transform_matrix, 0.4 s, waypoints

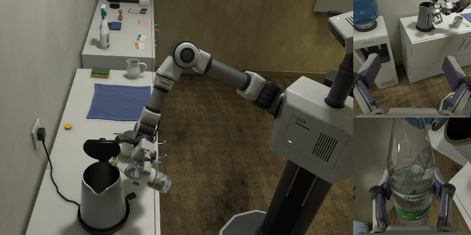R 667 -337 218, 73 68 -2, 35 -40 -85, 57. L 548 280 395, 42 -87 -28, -90 -43 -1, 96. Camera 1209 194 1061, -63 -48 -62, -66 75 9
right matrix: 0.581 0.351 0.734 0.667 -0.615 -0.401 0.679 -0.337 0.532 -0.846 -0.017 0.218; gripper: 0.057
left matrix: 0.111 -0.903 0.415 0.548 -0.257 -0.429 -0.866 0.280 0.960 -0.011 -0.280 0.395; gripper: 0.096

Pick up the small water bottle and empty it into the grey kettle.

right matrix: 0.603 0.314 0.733 0.665 -0.633 -0.372 0.679 -0.335 0.486 -0.873 -0.025 0.222; gripper: 0.054
left matrix: 0.110 -0.903 0.415 0.548 -0.257 -0.429 -0.866 0.281 0.960 -0.011 -0.279 0.395
